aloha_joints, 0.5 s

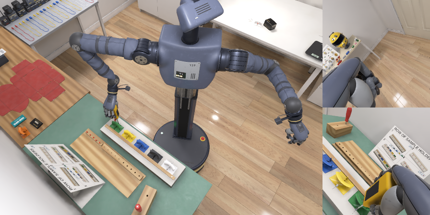R joints -5 99 -86 124 -63 -51 154, 195 -425 201, 12 8 -99, 98 -17 10, 35, tips 6 17 123, 21 66 125, 4 69 126, -13 69 121, -28 87 110. L joints -44 42 53 125 40 -75 35, 301 565 344, 0 0 -100, -75 -67 0, 0, tips 21 -44 80, 18 -47 124, 6 -44 74, -10 -40 66, -22 -38 60. Torso joints 940. Base. Camera 897 37 1444, -53 -12 -84, -17 98 -3
[-0.771, 0.731, 0.918, 2.178, 0.700, -1.307, 0.618, 0.00, 0.021, -0.044, 0.080, 0.018, -0.047, 0.124, 0.006, -0.044, 0.074, -0.010, -0.040, 0.066, -0.022, -0.038, 0.060, -0.087, 1.721, -1.501, 2.172, -1.100, -0.894, 2.696, 0.36, 0.006, 0.017, 0.123, 0.021, 0.066, 0.125, 0.004, 0.069, 0.126, -0.013, 0.069, 0.121, -0.028, 0.087, 0.110, 0.940, 0.000, 0.000, 0.000]

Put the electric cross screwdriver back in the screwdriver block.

[-0.773, 0.726, 0.921, 2.173, 0.703, -1.300, 0.612, 0.00, 0.022, -0.044, 0.080, 0.017, -0.049, 0.125, 0.006, -0.043, 0.074, -0.010, -0.040, 0.067, -0.023, -0.039, 0.060, -0.115, 1.794, -1.428, 2.025, -1.780, -0.654, 2.973, 0.21, 0.012, 0.062, 0.106, 0.020, 0.041, 0.115, 0.004, 0.053, 0.121, -0.012, 0.065, 0.120, -0.028, 0.087, 0.110, 0.941, 0.000, 0.000, 0.000]
